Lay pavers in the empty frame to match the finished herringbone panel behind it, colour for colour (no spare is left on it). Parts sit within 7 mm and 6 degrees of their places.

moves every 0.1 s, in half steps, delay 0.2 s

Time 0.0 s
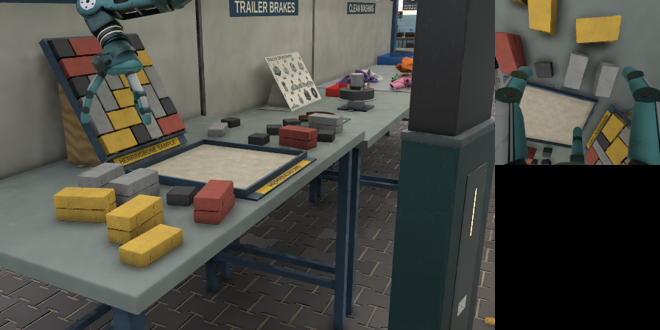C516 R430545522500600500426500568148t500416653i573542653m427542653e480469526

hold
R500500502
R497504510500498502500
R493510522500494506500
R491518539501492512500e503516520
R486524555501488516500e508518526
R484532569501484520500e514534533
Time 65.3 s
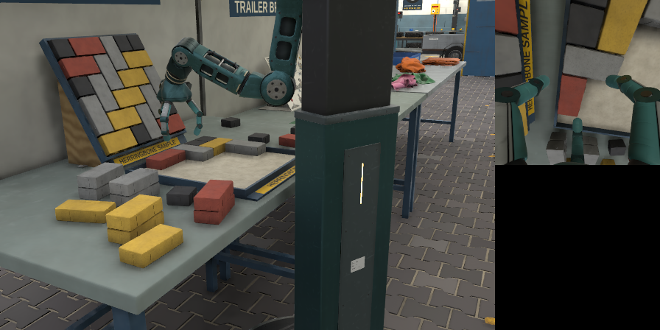C516 R448573599499600500561501421099t500442652i550529652m450529652e520539574

R505508510500510498500
hold
hold
hold
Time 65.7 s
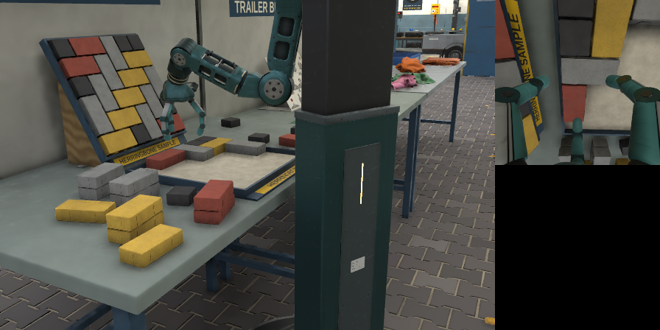C516 R449574601500600500553500415099t500442652i550529652m450529652e519539575

B498500497
B492500489
B482500476
R502498500 B472501459
B463502442
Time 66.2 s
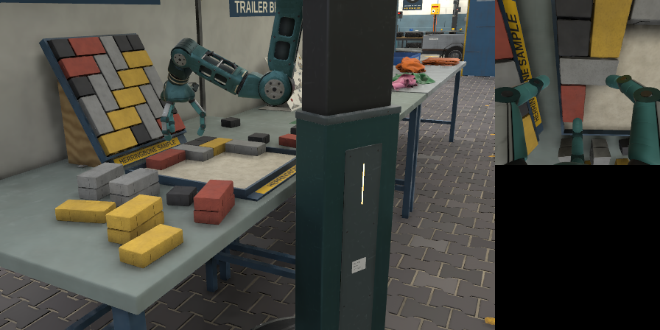C516 R451574601500600500552500415099t500442652i550529652m450529652e521539572

B455504431
R504498498 B448505424
B443505418
B439506415
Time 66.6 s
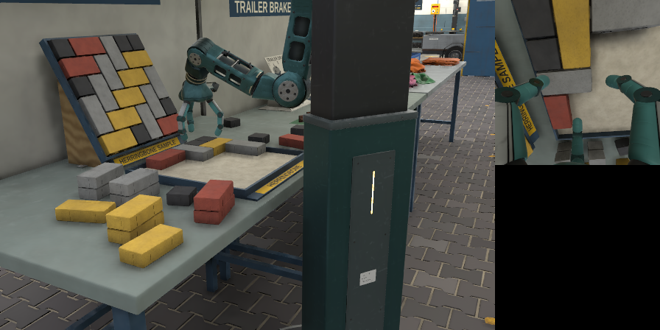C516 R468574600500600500538500407099t500442652i550529652m450529652e533539560

B437507412
B436507412
B437507417
B440506423
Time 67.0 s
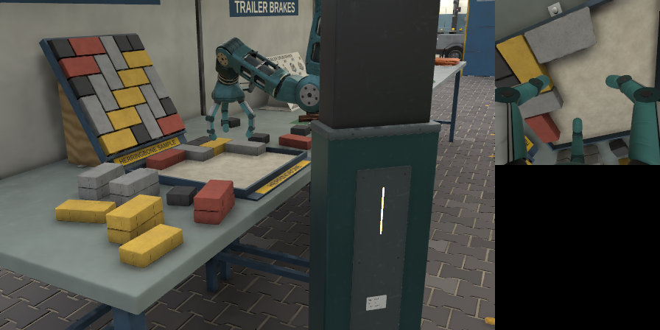C516 R492574593500600500515500401099t500442652i550529652m450529652e545539540

B444506429
B451505438
B458504448
B466503461
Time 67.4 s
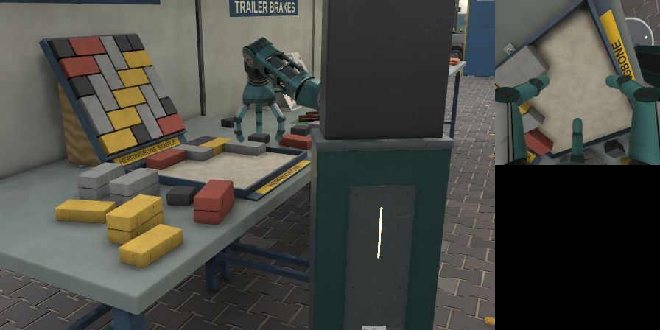C516 R512574582500600500493500400099t500442652i550529652m450529652e552539519

R498502504 B475503472
B485502484
R498502502
R498502504 B501502504
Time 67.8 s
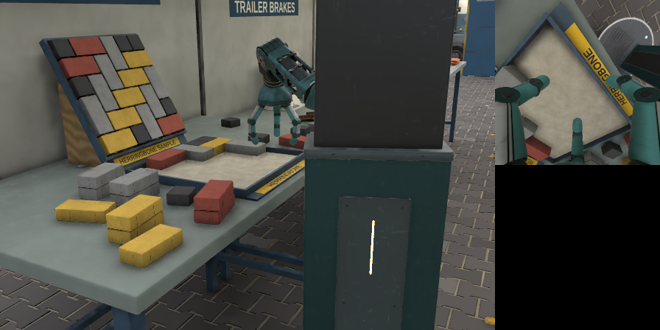C516 R519574575500600501484500401099t500442652i550529652m450529652e554539508

B504502511
B506502518
B507502526
B509502534
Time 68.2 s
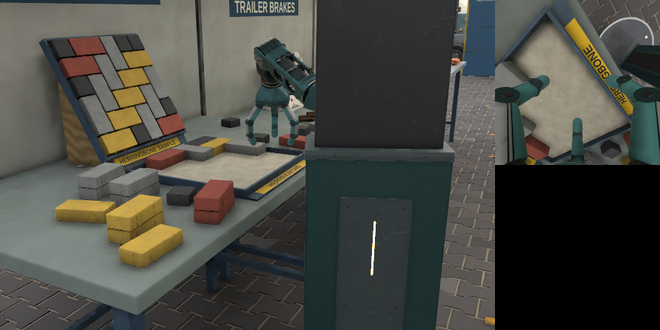C516 R516574575500600500487500401099t500442652i550529652m450529652e553539509

R498500498 B510503541
R498500500 B512503547
B514503553
B516503558
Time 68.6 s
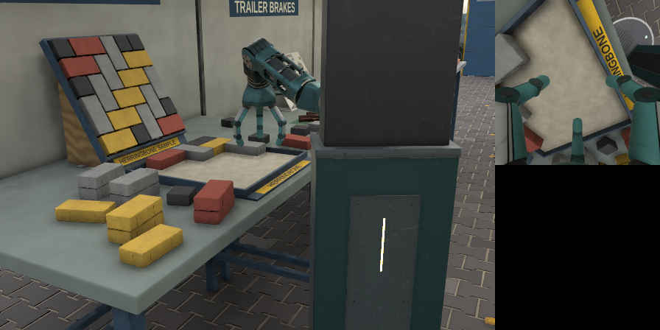C516 R504574573500600500500500400099t500442652i550529652m450529652e549539513

B517503564
B518503569
B519503574
B520503580
